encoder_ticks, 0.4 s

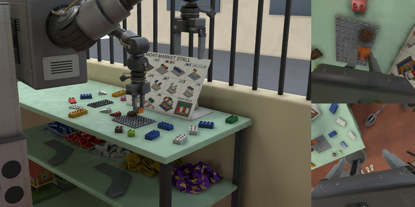R joints 133 40 -116 117 -78 30 162, 459 -292 363, 0 0 -100, 0 -100 0, 110. L joints 89 13 -116 90 -63 -1 86, 520 121 55, 0 0 -100, 99 15 0, 31. Torso joints 759. Base. Camera -402 -1291 560, 56 78 -27, 81 -59 0
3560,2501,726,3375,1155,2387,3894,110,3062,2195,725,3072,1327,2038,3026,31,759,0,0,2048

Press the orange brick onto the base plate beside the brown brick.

3559,2501,725,3374,1155,2387,3894,110,3055,2192,722,3062,1330,2036,3020,0,759,0,0,2048
